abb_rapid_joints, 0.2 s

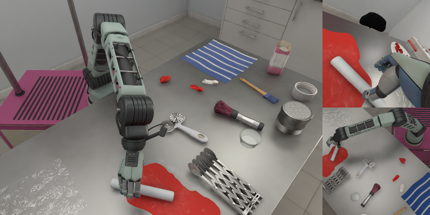R joints 50 31 -23 72 -7 47 32, 556 -790 78, 0 0 -100, -10 -100 0, 62, tips 13 2 104, 18 76 106, 3 76 105, -10 77 103, -23 78 91. Camera 626 -1106 697, -1 71 -71, 100 1 0
MoveAbsJ [50.4,30.7,-23.1,71.9,-6.7,46.5,31.7], vmax, fine, tool0;
g_MoveTo 61.5;
Set_thumb [12.7,2.1,104.2];
Set_index [18.0,76.1,105.6];
Set_middle [3.0,76.5,105.4];
Set_ring [-10.4,76.9,102.5];
Set_little [-23.2,78.3,90.5];

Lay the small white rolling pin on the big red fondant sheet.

MoveAbsJ [49.4,31.2,-23.1,74.3,-9.1,44.7,36.2], vmax, fine, tool0;
g_MoveTo 51.8;
Set_thumb [12.7,8.1,104.2];
Set_index [18.0,72.1,105.6];
Set_middle [3.0,71.5,105.4];
Set_ring [-10.4,72.9,102.5];
Set_little [-23.2,73.3,91.5];
